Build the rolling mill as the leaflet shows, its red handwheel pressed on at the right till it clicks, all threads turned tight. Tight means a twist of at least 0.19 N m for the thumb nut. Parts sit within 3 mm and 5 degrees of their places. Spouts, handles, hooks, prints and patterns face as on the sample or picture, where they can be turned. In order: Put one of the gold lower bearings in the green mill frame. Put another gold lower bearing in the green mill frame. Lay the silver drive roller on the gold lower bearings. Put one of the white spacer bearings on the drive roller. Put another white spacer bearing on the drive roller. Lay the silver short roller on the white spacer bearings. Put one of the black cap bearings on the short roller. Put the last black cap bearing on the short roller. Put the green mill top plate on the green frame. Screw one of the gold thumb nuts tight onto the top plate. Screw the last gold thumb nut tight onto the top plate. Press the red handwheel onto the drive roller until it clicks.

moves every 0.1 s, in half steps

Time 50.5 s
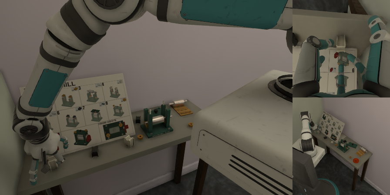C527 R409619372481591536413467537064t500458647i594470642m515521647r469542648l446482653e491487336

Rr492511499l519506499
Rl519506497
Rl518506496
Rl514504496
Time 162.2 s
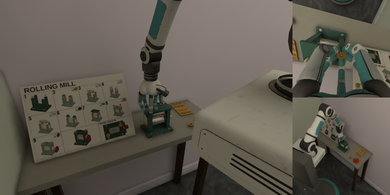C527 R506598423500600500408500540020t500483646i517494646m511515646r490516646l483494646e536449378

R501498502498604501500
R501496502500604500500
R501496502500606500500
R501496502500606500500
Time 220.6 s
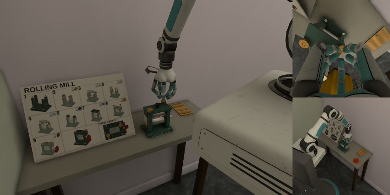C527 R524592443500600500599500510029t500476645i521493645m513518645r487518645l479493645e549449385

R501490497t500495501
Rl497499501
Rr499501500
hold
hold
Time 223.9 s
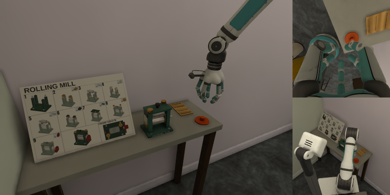C527 R577591435500600500576500565041t500472646i527492646m516523646r483523647l473492647e630449400

B492487510
B495492506
hold
hold
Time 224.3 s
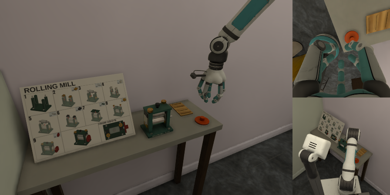C527 R578591436500600500575500566041t500472646i527492646m516523646r483523647l473492647e633449402

hold
R503502503
R505508511503496501500
R506524519507488501500
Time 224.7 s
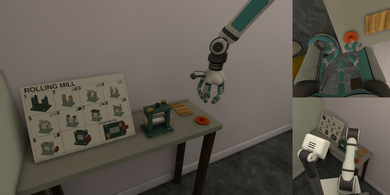C527 R578592437499600502574499568041t500472646i527492646m516523646r483523647l473492647e633449402

R505540524512480502500
R507552527514472503500
R506558530515468505500
R506560530513468505500
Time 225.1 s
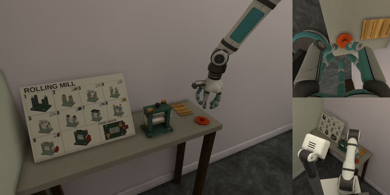C527 R579604444496599511558493581041t500472646i527492646m516523646r483523647l473492647e629456405

R508562529513468505500
R507560527511470506500
R505556522509472507500
R504542516506480504500
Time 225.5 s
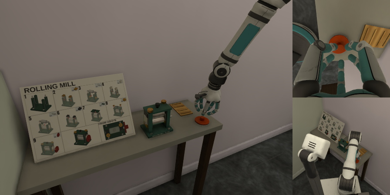C527 R580617449489598517539489591041t500472646i527492646m516523646r483523647l473492647e627465411

R506526508503490501500
R503510503
hold
hold
R501508502
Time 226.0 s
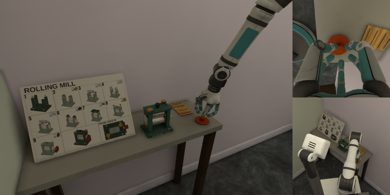C527 R580620450488598517537488592041t500472646i527492646m516523646r483523647l473492647e626468412

R501518502501500502500
R503528501
R503530501
R503528501
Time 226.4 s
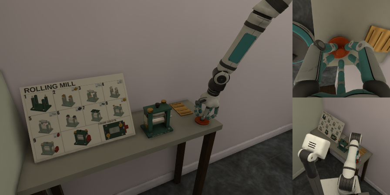C527 R580626451488598517537488592041t500472646i527492646m516523646r483523647l473492647e625473413

R502520499
R502510499
hold
hold
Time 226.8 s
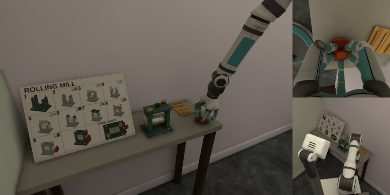C527 R580629451488598517537488592041t500472646i527492646m516523646r483523647l474492646e624476414

Rl499499500
Rt500501500i499500500m499499500r501499500l501500500
Rt500504500i496501500m497497500r503496500l504501500
hold
R502498499500502500500t500504500i496501500m498496500r503496500l504501500
Rt500504500i496501500m498496500r503496500l504501500
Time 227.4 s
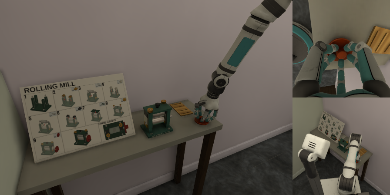C527 R580629451488598517537488592034t500475646i524492646m514520646r486520647l477493646e624476414

R502498499501502502500t500504500i496501500m498496500r503496500l504501500
Rt500504500i496501500m497496500r503496500l504501500
Rt500504500i496501500m497496500r503496500l505502500
Rt500505500i501500500m500501500r503495500l505502500
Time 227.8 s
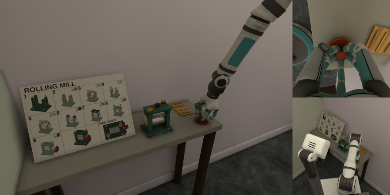C527 R580628451487598518538488592024t500480647i520493647m512517647r489516647l481494647e624475414

Rt500501500i499501500m499498499r501498499l501500500
Rt500507496i489504494m493490494r507491493l509503494
Rt500513492i479507488m486482488r512483487l518506488
Ri481506489m488483488r512484488l517506489
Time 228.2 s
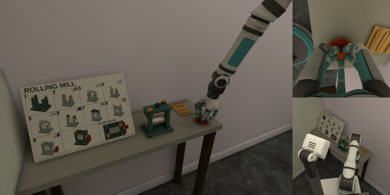C527 R580629451487598518538488592021t500481646i519494646m512516647r490514646l483494646e624476414

Ri483506490m489485490r511485490l515505491
Rt500511494
hold
Rt500512493i482506490m488484489r511485489l516505490
hold
Rt500513493i482507489r512484488l517506490
Ri481507489m487483488
R502496499i480507488r512483487l518506489
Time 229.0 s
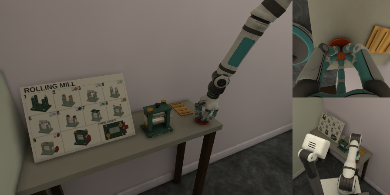C527 R580629451487598518538488592021t500482646i519494646m512515646r490514646l483494646e624476414

R502486499t500514492m487482487r513483487
R500472500500502500500m486482487r513482487
R500458500497508497500
R497452499491514495500t500515491i479508486m486481486r513482486l520507487
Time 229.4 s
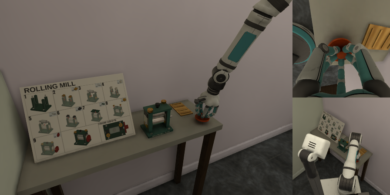C527 R580622451489598517542489590021t500481646i518494646m511515646r490514646l483494646e625471413

R492458501484522498500t500517490i477509485m485480484r515480484l522507486
R486468502478526498500
R482478503473526502500i477508485
R477484503470524506500
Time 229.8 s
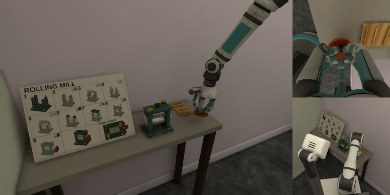C527 R576616451491600501558505581020t500482646i518494646m511515646r490514646l483494646e628469414

R477492503470522510500
R476496504470520512500
R477498503471518514500
R479500502470518517500
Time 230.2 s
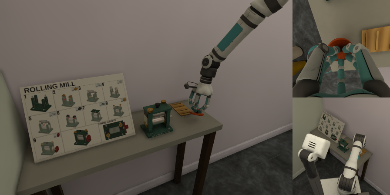C527 R570615451480596481568527568020t500482646i518494646m511515646r490514646l483494646e630474420

R481502501471518518500
R484504502472516520500
R486506502472516522500
R485506500473516524500
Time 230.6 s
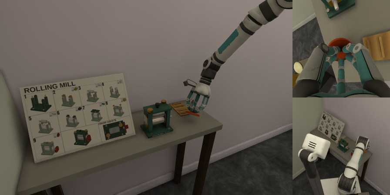C527 R566616451465588466569548554020t500482646i518494646m511515646r490514646l483494646e633482426

R485506500476516525500
R485506500476516525500
R487508499476516527500
R486508497479516528500
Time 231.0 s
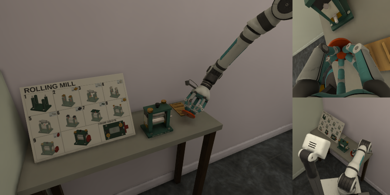C527 R561618451443570457562571532020t500482646i518494646m511515646r490514646l483494646e636491431

R486508497482516529500
R485506495482516529500
R485508495484518530500
R485508495487520531500
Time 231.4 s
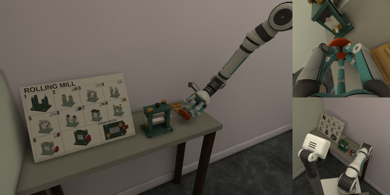C527 R557620450424549458547587515020t500482646i518494646m511515646r490514646l483494646e638501434

R485508495487520531500
R484506493489520531500
R484506492493520531500
R481506491496520532500
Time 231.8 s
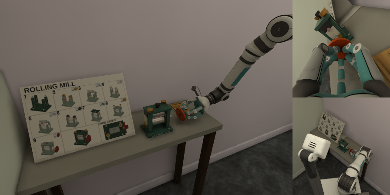C527 R553621450409527468527596504020t500482646i518494646m511515646r490514646l483494646e639512433

R476506488498520531500
R472506485500518526500
R472502485502510514500
R475498486
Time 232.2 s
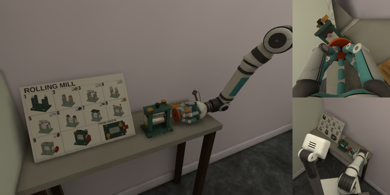C527 R546622447404513477513599502020t500482646i518494646m511515646r490514646l483494646e636521429

R486496493501500502500
hold
hold
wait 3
R501496497
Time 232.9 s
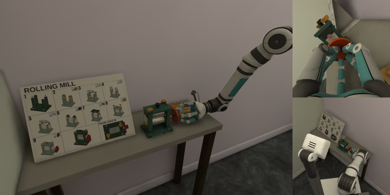C527 R545622447404513477512599502020t500482646i518494646m511515646r490514646l483494646e635522428

hold
R501498497
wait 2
R495496498499496503500
R489496494498494505500
